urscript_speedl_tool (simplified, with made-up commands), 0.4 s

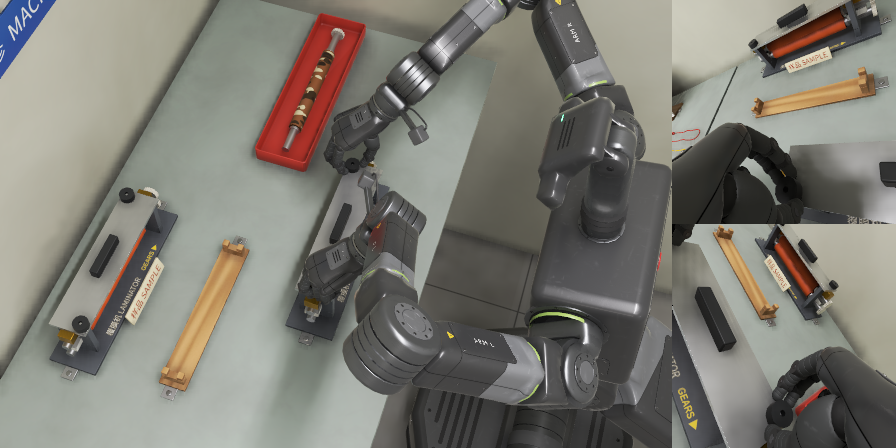R 47 1339 948, 0 100 0, -97 0 -25, 23, tips 15 28 124, 23 66 125, 6 67 125, -10 41 66, -21 39 59. L 0 1339 692, 0 100 0, 97 0 25, 20, tips 16 -30 124, 24 -64 125, 6 -66 125, -10 -40 65, -21 -39 58. Base. Camera 1456, 1 85 52, 100 -1 0

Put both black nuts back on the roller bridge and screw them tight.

right: speedl(in_tool([0.001, 0.005, -0.002, 0.01, 0.02, 1.69]), a=5)
right: rq_move(243)
right: set_thumb([0.004, 0.041, -0.017])
right: set_index([-0.004, -0.022, -0.007])
right: set_middle([-0.001, -0.022, -0.010])
right: set_ring([0.000, 0.001, -0.012])
right: set_little([0.002, 0.003, -0.008])
left: speedl(in_tool([-0.002, 0.003, -0.001, 0.01, -0.01, 1.68]), a=5)
left: rq_move(244)
left: set_thumb([-0.002, 0.009, 0.003])
left: set_index([-0.001, -0.002, 0.001])
left: set_middle([0.000, 0.001, 0.001])
left: set_ring([0.000, 0.000, -0.006])
left: set_little([0.002, -0.003, -0.007])
set_base([0.000, 0.000, 0.000])
